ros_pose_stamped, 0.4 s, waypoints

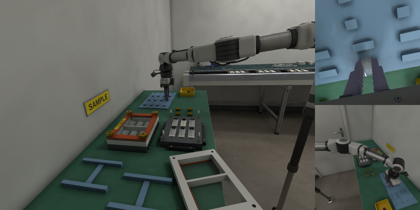R 809 -368 28, 1 0 -100, -29 -96 -1, 17. Base. Camera 868 574 346, 0 -93 -36, -100 2 -6
pose: {position: {x: 0.8088, y: -0.3680, z: 0.0284}, orientation: {x: -0.989, y: 0.144, z: -0.005, w: 0.002}}
gripper: {position: 0.0166}
base: {forward: 0.0000, left: 0.0000, turn_left: 0.000}

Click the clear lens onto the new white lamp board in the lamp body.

pose: {position: {x: 0.8078, y: -0.3627, z: 0.0710}, orientation: {x: -0.980, y: 0.198, z: -0.001, w: -0.003}}
gripper: {position: 0.0000}
base: {forward: 0.0001, left: 0.0000, turn_left: 0.000}
